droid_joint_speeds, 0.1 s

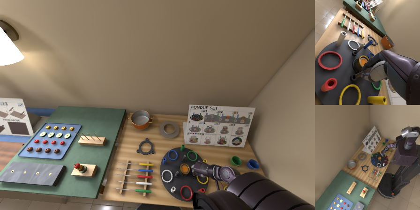R joints -41 31 11 103 72 -42 -67, 215 -279 92, 3 1 -100, 77 64 3, 4, tips 12 29 105, 20 45 106, 5 47 106, -8 36 49, -18 35 45. Torso joints 902. Base. Head -17 47. Camera 125 -27 823, 65 -20 -73, -29 -96 0

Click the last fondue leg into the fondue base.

[0.18, -0.02, -0.14, -0.28, -0.02, 0.01, -0.07, 1.00, 0.000, 0.000, 0.000, 0.000, 0.000, 0.000, 0.000, 0.000, 0.000, 0.000, 0.000, 0.000, 0.000, 0.000, 0.000, 0.000, 0.000, 0.000, 0.00, 0.00, 0.00]
